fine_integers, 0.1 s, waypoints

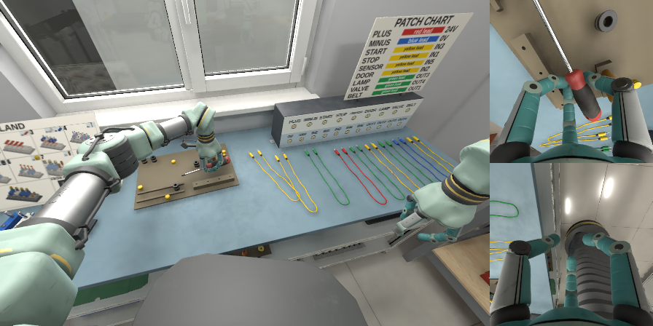R 350 -382 945, 1 0 -100, -99 15 -1, 42, tips 0 -29 147, 25 14 147, -25 14 146. L 621 180 823, 0 -1 -100, 86 50 -1, 16, tips 0 28 146, 11 -7 144, -3 -8 145. Base. Head 5 46. Camera 107 5 1393, 69 6 -72, 8 -100 0
35007,-38171,94498,-20418,23824,-60,4162,0,-2881,14669,2514,1446,14700,-2474,1438,14642,62069,18036,82313,15623,27187,-180,1649,0,2782,14642,1065,-740,14382,-257,-752,14526,0,0,0,815,7981

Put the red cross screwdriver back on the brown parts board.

35024,-38164,94496,-20433,23782,107,4161,0,-2773,14669,2417,1413,14605,-2455,1354,14663,62076,18019,82138,15701,27067,-257,241,0,1859,14330,621,-369,14122,406,232,13921,-3,21,-1,682,7981
